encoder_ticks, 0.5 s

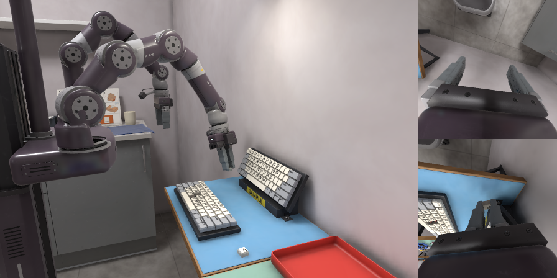R joints -11 41 21 81 -29 40 112, 521 -166 61, 8 -30 -95, 98 22 1, 17. L joints -2 -1 34 105 0 42 2, 382 179 177, 0 0 -100, 0 100 0, 94. Torso joints 703. Base. Camera 67 -954 369, 42 88 -22, 90 -44 -2
1918,2512,2291,2971,1715,2498,3321,17,2026,2036,2437,3238,2048,2529,2070,94,703,0,0,2048

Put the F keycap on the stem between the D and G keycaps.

2053,2124,2596,3261,1232,2158,3210,12,2026,2037,2437,3238,2047,2529,2070,94,703,0,0,2048
